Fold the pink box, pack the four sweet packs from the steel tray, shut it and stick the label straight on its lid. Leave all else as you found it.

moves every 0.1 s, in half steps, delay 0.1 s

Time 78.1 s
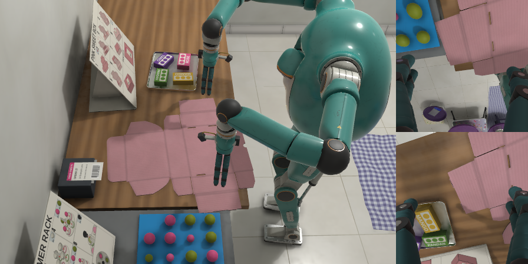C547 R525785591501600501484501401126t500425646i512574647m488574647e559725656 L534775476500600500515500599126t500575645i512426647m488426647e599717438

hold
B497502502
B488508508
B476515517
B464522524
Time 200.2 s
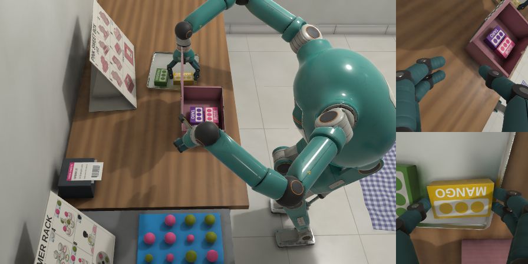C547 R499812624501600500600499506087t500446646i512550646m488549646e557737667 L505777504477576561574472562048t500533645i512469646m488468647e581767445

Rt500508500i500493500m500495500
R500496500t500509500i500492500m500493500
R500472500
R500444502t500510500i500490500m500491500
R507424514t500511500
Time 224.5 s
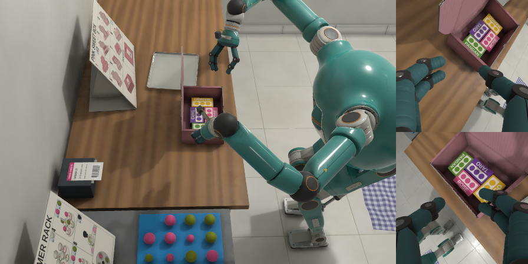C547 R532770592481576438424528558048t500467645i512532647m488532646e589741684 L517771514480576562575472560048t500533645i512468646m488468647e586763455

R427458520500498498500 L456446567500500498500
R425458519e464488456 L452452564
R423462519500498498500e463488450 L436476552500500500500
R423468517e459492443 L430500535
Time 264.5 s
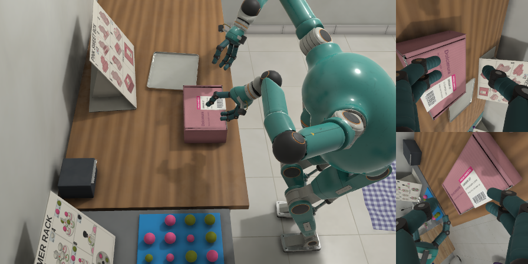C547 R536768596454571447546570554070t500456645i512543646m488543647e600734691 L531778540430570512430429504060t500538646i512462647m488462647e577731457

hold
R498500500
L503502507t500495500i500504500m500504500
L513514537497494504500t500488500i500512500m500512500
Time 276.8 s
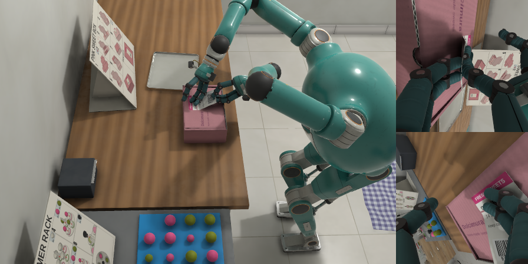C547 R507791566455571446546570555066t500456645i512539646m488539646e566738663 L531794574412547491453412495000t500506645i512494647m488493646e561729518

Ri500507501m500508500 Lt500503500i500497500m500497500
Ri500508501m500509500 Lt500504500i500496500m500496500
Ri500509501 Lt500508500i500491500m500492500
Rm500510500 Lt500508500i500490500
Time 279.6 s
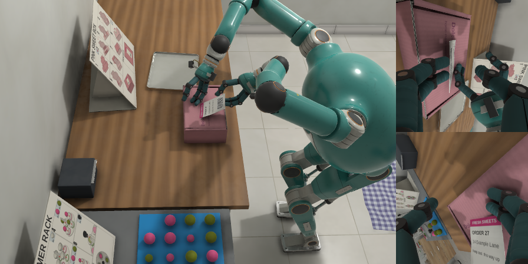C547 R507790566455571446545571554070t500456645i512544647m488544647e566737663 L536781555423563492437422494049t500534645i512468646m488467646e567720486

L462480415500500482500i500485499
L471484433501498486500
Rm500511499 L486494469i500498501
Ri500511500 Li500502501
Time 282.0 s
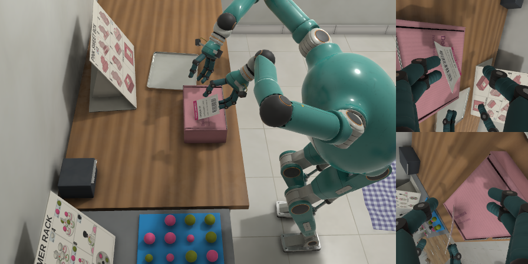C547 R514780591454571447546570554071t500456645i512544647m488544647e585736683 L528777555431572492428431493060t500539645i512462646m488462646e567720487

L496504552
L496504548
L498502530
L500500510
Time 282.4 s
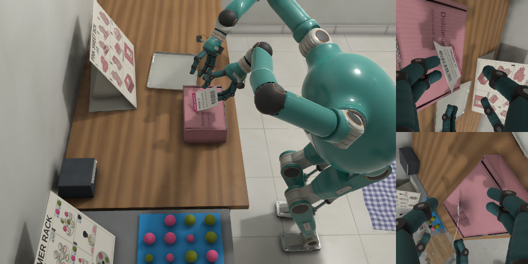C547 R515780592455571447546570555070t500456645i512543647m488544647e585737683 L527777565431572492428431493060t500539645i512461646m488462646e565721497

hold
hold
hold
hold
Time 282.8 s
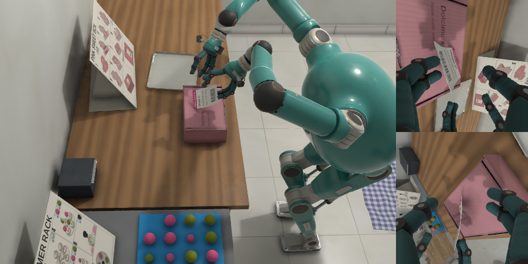C547 R515780592455571447546570555070t500456645i512543647m488544647e585737683 L527777566431572492428431493060t500539645i512461646m488462646e565721497

hold
L500498498i500501500
hold
hold
Li500501501
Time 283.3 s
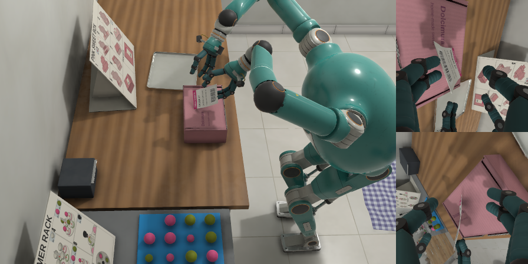C547 R515780592455571447546570555070t500456645i512543647m488544647e585737683 L527777566431572492428431493060t500539645i512462646m488462646e565720497

hold
R498500498502494498500t500507500i500492500m500492500 L501506506492500500500t500498500i500502500m500502500
R497502493507478495500t500502500i500498500m500498500 L501516515480500500500t500491499i500506499m500506500
R496502491511468494500t500510499i500492499m500492499 L500524520472500498500t500485498i500511498m500511499
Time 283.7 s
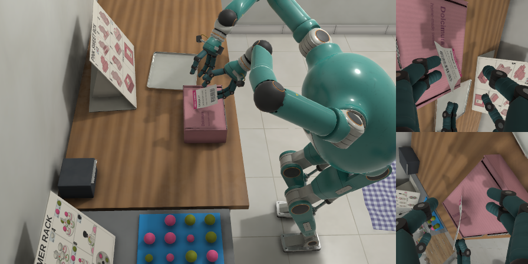C547 R514780591457572446544569557065t500459645i512540647m488541647e584737682 L528778566431571489428430496058t500538645i512463647m488463646e565721502

R496502491511464496500t500505500i500495500m500495500 L500526522468500498500t500479495i500516497m500516497
R496502491509462496500 L502526521467500500500t500487497i500510498m500511498e503502574
R496504491507462495500t500503500 L502526521469500500500t500506502i500497501m500498501
R496504489505462497500t500513498i500491499m500491499 L500524520472498498500t500509503i500495502m500496502
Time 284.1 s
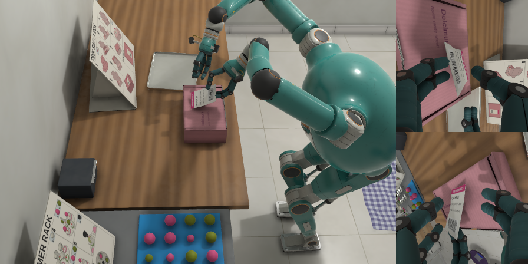C547 R514780589475578442528563573053t500465645i512535647m488535646e577738677 L528784571432568472428432513026t500519642i512477644m488477644e565722517

R496502489503462496500t500504500i500497500m500497500 L500526518474498497500t500508503i500495502
R496504491501462496500t500498500i500499500m500499500 L501528515478498498500t500499501i500501501m500501501
R496504491498464498500t500494501 L502528511486498499500t500491499i500506499m500506499
R496502491496464499500i500502500 L503530507494498501500t500485496i500511498m500510498
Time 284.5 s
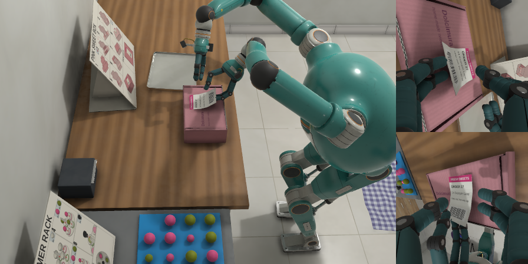C547 R513781587495579439508561579046t500469645i512531646m488531646e571742671 L528790574434563459426437524038t500527645i512472647m488473646e565726529

R496504491496462499500 L503530505t500480493i500516496m500515496
R496504491495462497500 L502524502500498500500t500504501i500500501m500499501
R494504489492464498500t500499500e471514463 Li500495502
R494504489490464498500 Li500490503
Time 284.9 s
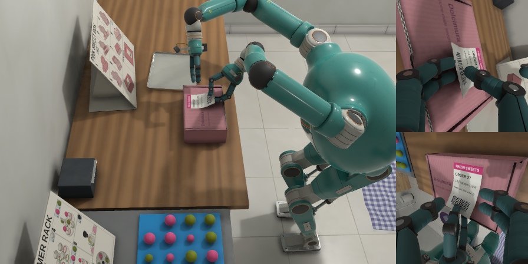C547 R513781585513577437487564575049t500467645i512533646m488532646e564746664 L528795575434562457426437524017t500515642i512482645m488482645e564729531

R496504491488464498500 Lt500506502i500493502
R497504493490472500500 Li500495501
hold
R500500500500498500500 Li500499500
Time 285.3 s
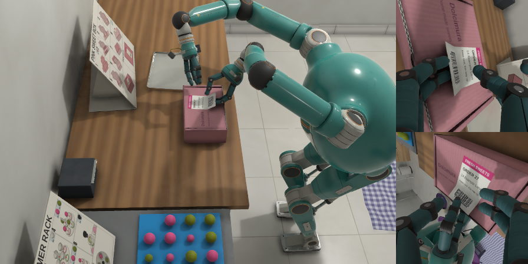C547 R512782583528572436471570566050t500466645i512533646m488532646e559749658 L528795575434562457426437523033t500525645i512473647m488477646e564729531

hold
Li500501500
Li500502499
Li500503499
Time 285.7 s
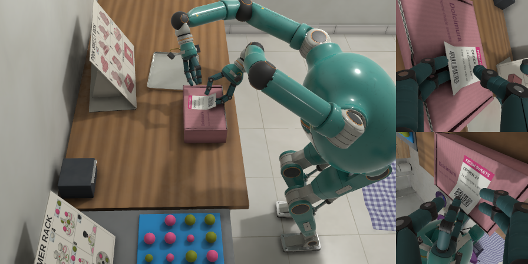C547 R512782583528572437471569566050t500466645i512533646m488532646e559749658 L528795575434562457426437523034t500525645i512473647m488476646e564729531

R500500498
R502504490500498500500 L502500500500498500500
R502506480502494500500 L502500500500496500500i500502500
R501508476504494501500 L502500500500494500500i500503500
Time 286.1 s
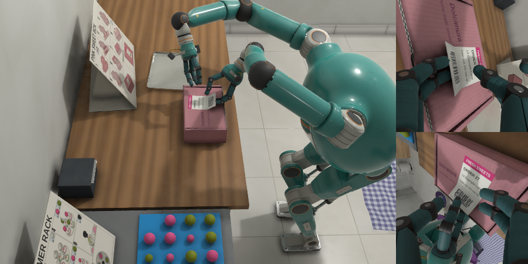C547 R513783582529572437470569566050t500466645i512533646m488532646e558750656 L529795575434562456426437523033t500525645i512475647m488476646e565729531

R501508474504494503500 L502500500500494500500
R503510474502492502500 L502500500500494500500
R503508474502492500500 L502500502500496500500
R501506484502496500500 L502502502500498500500i500501499
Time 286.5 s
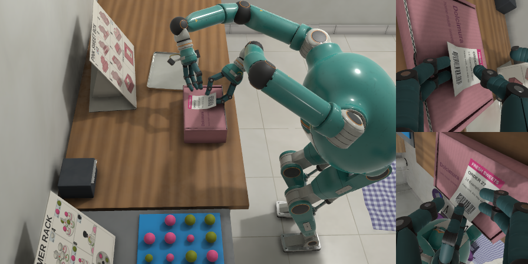C547 R513784576532574440465568565050t500466645i512533646m488532646e556750651 L529795575436562454425437519032t500525645i512477647m488476646e565730532

R501502494 L502500500500498500500
hold
L500500500
hold
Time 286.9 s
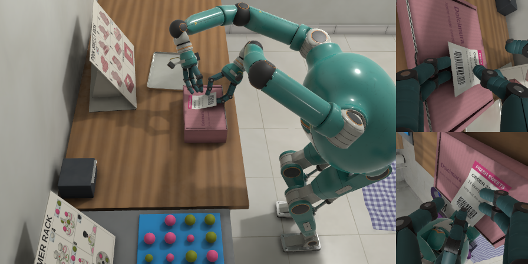C547 R513785575532574441464567565050t500466645i512533646m488532646e556750650 L529795575437562453425437519031t500525645i512477646m488476646e565730533

Li500499500
hold
hold
R491506523 L498500500
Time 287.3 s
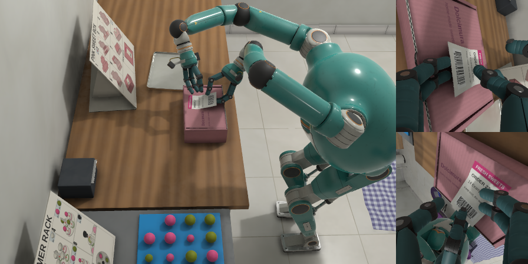C547 R513785575532574441465567565050t500466645i512533646m488532646e556750650 L529795575437562453425437519032t500525645i512477646m488476646e565730533

R483512543 L496498501
R479516553 L496498501i500499501
R480518549 L496498499
R488528530 L488486498
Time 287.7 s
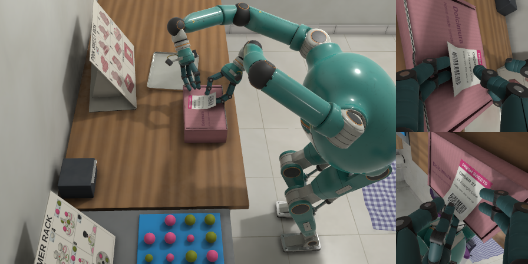C547 R510788584532574441465567565050t500466645i512533646m488532646e556752653 L528795575437562453425437519032t500525645i512476647m488476646e565730533

R496536509 L478474498
R500526500 L476468497i500499500
L478468498
L484472497
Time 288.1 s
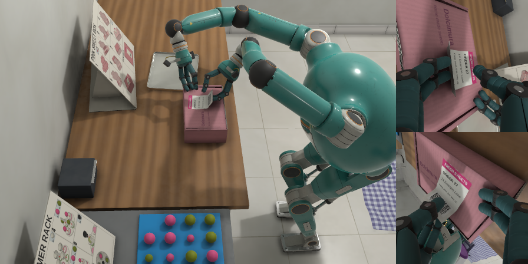C547 R508793586532574441464567565048t500466645i512531646m488531646e556755653 L524789575437562453425437519032t500525645i512477647m488476646e565728531

Ri500503501m500502501 L490476498
Ri500504501m500503501 L498480502
L504482501
hold
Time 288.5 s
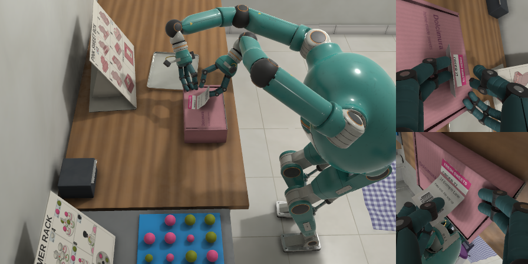C547 R508793586532574441464567565048t500466645i512531646m488531646e556755653 L523784574437562453425437519032t500525645i512476647m488476646e566725530

Ri500505501m500504500
hold
Ri500506501
Rm500504501
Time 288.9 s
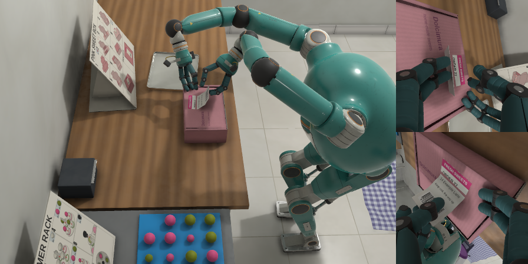C547 R509793586532574441464567565049t500466645i512531646m488532646e556755653 L523783574437562453425437519032t500525645i512476647m488476646e566725530

Rm500504501 L500500500
Rm500504501 L508498502
Ri500506501 L514494501
Rm500504501 L516494501
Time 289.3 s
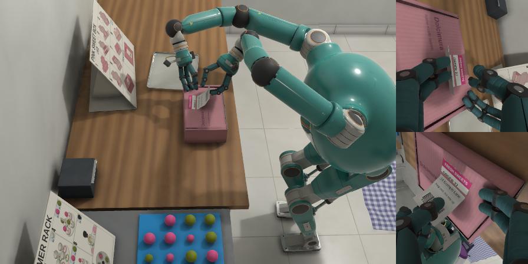C547 R509793586532574441464567565049t500466645i512532646m488532646e556755653 L525783574437562453425437519032t500525645i512476647m488476646e567725530

Ri500507501 L518494502
Rm500504501 L518494502
L516494501
Rm500505501
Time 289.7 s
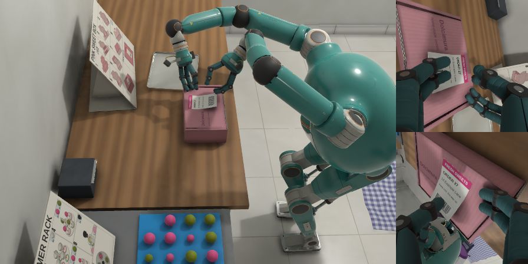C547 R509792586532574441464567565049t500466645i512532646m488533647e556755653 L529781575437562453425437519032t500525645i512476647m488476646e567723530

Ri500507501 L502500500
hold
Ri500508502
R500504500e500494498 L499498494502502500500t500504500i500496500m500495500e500498500
R500488500 L501490465514506501500t500513500i500488500m500487500e496476440
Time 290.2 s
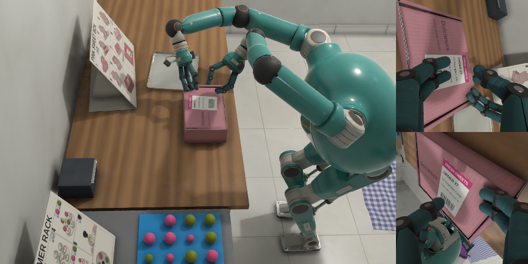C547 R509792586532574441464567565050t500466645i512533647m488533647e557754653 L529781574437562453425437519033t500526646i512475647m488476646e567723530

R501472494 L502480431527510499500t500520500i500480500m500479500
R508476461i500504500m500499500 L505476413531512500500t500525500i500475500m500475500
R515492427i500496498m500497499 L506478411531512500500t500501500i500498500m500499500
R517502418i500494498m500496499 L501478413527510499500t500502500i500498500m500498500
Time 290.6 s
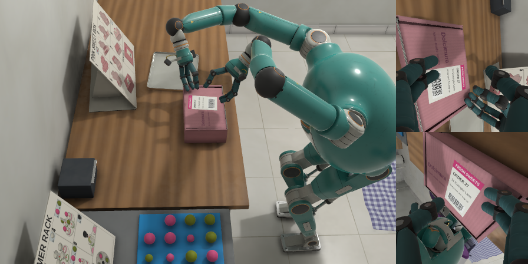C547 R510789578532574441464567565054t500466645i512538648m488536647e556752650 L530776558433569473427433511076t500547646i512454647m488454647e567717501

R515508427 L500476410525506497500t500506499i500494499m500494499
R509524457 L499474406524504495500t500518500i500481500m500481500e540508361
R503534486 L497474404522502494500t500525500i500475500m500477500e554512366
R500526500i500499500 L497474405522500494500t500522501i500476500m500476500
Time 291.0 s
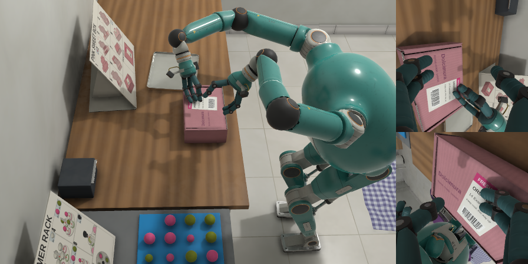C547 R512793568532574441464567565049t500466645i512532646m488532646e554754646 L530771538434574489425434502100t500559646i512442648m488442647e576719470

R500510502 L498478412520500494500t500516499
R502490498i500504501m500503501 L497486442511500496500t500507499i500493499
R509474498m500504501 L498496479t500503499
R537478499e513480527 Le500500500
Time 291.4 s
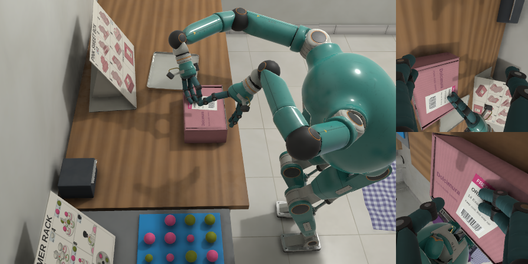C547 R513790568532574441464567565050t500466645i512533646m488533647e554753646 L530768525436577497423436496126t500574646i512427647m488426647e585724455

R563496503m500501500
R547520501i500499500
R516536501
R500526500
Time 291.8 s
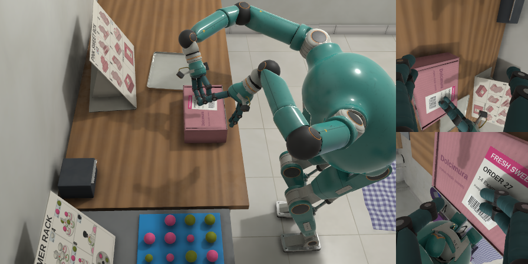C547 R522793568532574441465567565048t500466645i512531646m488532646e557752654 L530767526436577496423436496126t500575645i512426647m488426647e584723455

Ri500502500
Ri500505501
R500508498m500505501
R501490496i500507501
R507474495i500507502m500506501
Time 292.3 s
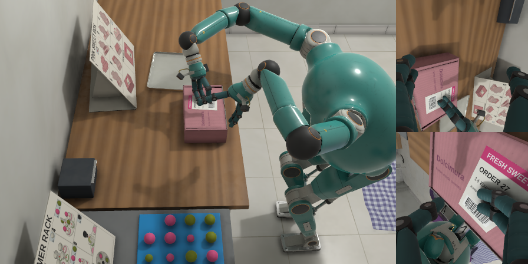C547 R522793568532575441465567566049t500466645i512531646m488532646e557752654 L530768526436577496423436496126t500575645i512426647m488426647e584723455

R537476497i500504501m500503501
R563494501i500499500m500499500
R547520501e516496530
R514536501e504510511
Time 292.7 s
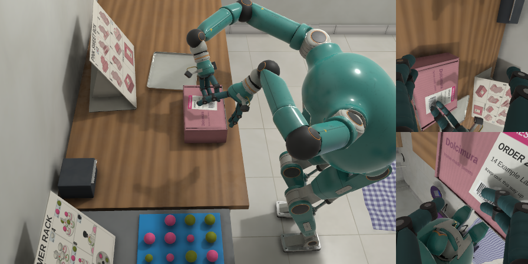C547 R532792568532574441465567565051t500466645i512534647m488534647e560750659 L530767526436577496423436496126t500575645i512426647m488426647e584723455

R500526500e500508502
Re498508500
Ri500505501m500504501
Ri500506501m500505501
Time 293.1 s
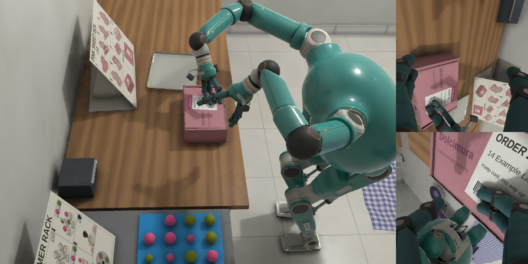C547 R531794568531574441464567565046t500466645i512528645m488529646e560751660 L530768526436577496423436496126t500575645i512426647m488426647e584724455

Ri500507501m500506501
Ri500508502m500507501
Ri500509502m500508501
Ri500509502m500508502
R500508500i500510502m500509502
R500490502500500498500i500510502
R500470510502504498500t500497500i500514501m500513501
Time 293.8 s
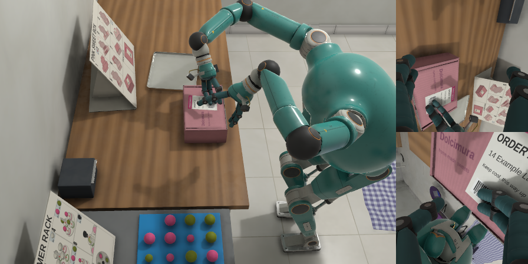C547 R532793568531574441464567565049t500466645i512531646m488532647e560751660 L530768526436577496423436496126t500575645i512426647m488426647e584724455

R500454531505512503500t500488500i500521499m500518499
R504448552511520506500t500480500i500518499m500518499
R504448568515526507500t500476500i500519499m500520499
R503448574514528509500i500513500m500515500e555456552
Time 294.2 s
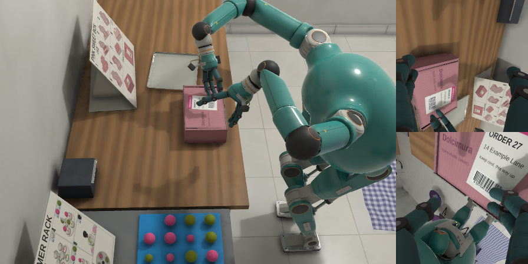C547 R532784576523579443470561573083t500452646i512552647m488551647e567743668 L530768526436577496423436496126t500575645i512426647m488426647e584724455

R503450574512530511500t500487500m500509500e557462550
R503450574511532508500t500492500e559470549
R503450574511532508500t500496500e560474545
R504454568508530510500t500499500
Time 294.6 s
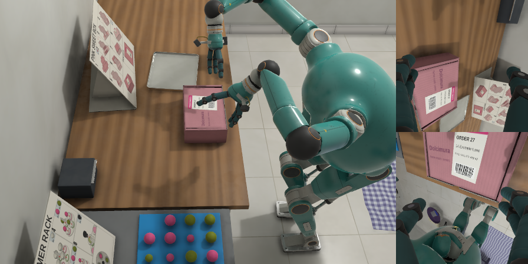C547 R532773593504585447485553584110t500435646i512563647m488563647e581736679 L530768526436577496423436496126t500575645i512426647m488426647e584723455

R503472544505518507500t500501500
hold
hold
R498500498
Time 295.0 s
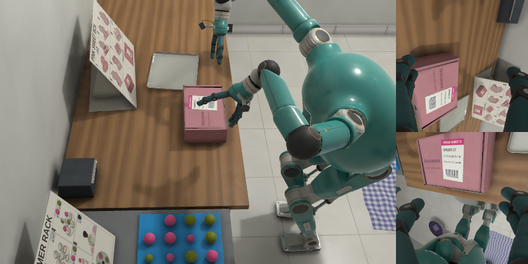C547 R532768601494586450492550586110t500436646i512563647m488563647e585735682 L530768526436577496423436496126t500575645i512426647m488426647e584723455

hold
hold
hold
hold
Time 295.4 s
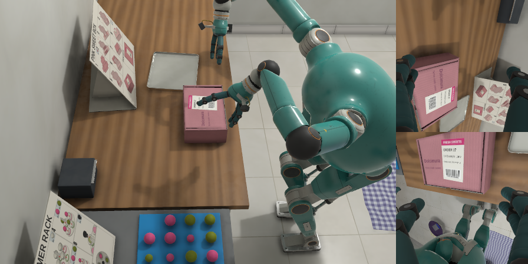C547 R532768600495586450492550586110t500436646i512563647m488563647e585735682 L530768526436577496423436496126t500575645i512426647m488426647e584723455

hold
hold
hold
hold
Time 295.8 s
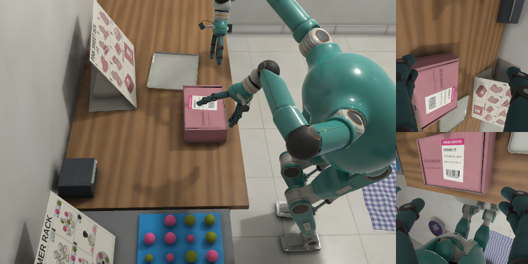C547 R532768600495586450492550586110t500436646i512563647m488563647e585735682 L530768526436577496423436496126t500575645i512426647m488426647e584723455

done
